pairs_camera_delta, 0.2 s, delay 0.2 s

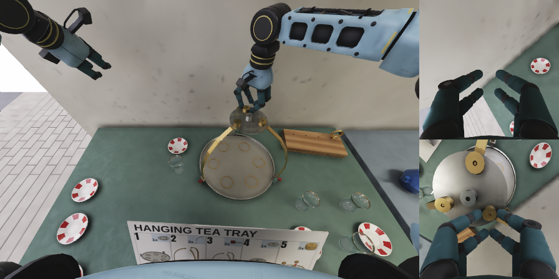R 134 -116 514, 0 61 79, -73 -54 42, 23, tips 19 -19 130, 19 20 131, -19 8 127, -19 -8 127. L -327 -218 453, 0 -4 100, 71 71 3, 21, tips 19 18 131, 19 -18 131, -19 -18 131, -19 18 131. Base. Head 0 52. Camera 634, 0 -61 -79

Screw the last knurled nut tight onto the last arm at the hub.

R: position x=-19 y=-3 z=+2 rotation rx=+0.1 ry=-37.5 rz=-48.6 grip=+4 thumb thumb_x=+0 thumb_y=-2 thumb_z=+0 index index_x=+0 index_y=+2 index_z=+0 middle middle_x=+0 middle_y=+11 middle_z=+2 ring ring_x=+0 ring_y=-12 ring_z=+2 | L: position x=+0 y=+0 z=+0 grip=+1 thumb thumb_x=+0 thumb_y=+0 thumb_z=+0 index index_x=+0 index_y=-1 index_z=+0 middle middle_x=+0 middle_y=-1 middle_z=+0 ring ring_x=+0 ring_y=+0 ring_z=+0 | base forward=+0 left=+0 turn_left=+0.0
